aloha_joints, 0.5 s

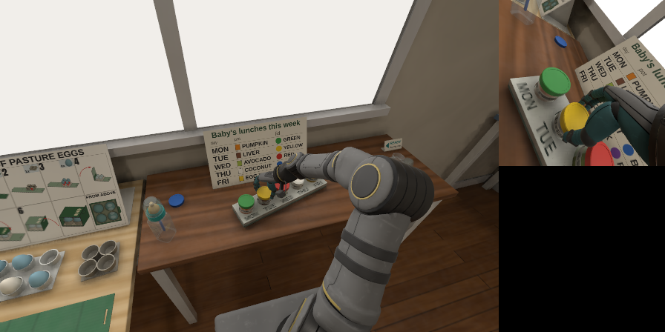R joints 50 35 40 107 21 24 -75, 515 -41 72, 0 0 -100, 80 60 0, 50, tips 14 9 105, 20 71 105, 4 71 105. Torso joints 501. Base. Camera 17 139 698, 71 -17 -68, -24 -97 0
[0.879, 0.613, 0.699, 1.867, 0.366, 0.425, -1.300, 0.62, 0.014, 0.009, 0.105, 0.020, 0.071, 0.105, 0.004, 0.071, 0.105, 0.501, 0.000, 0.000, 0.000]

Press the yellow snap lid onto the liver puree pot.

[0.891, 0.600, 0.710, 1.878, 0.371, 0.426, -1.302, 0.62, 0.014, 0.007, 0.105, 0.020, 0.072, 0.105, 0.004, 0.072, 0.105, 0.500, 0.000, 0.000, 0.000]
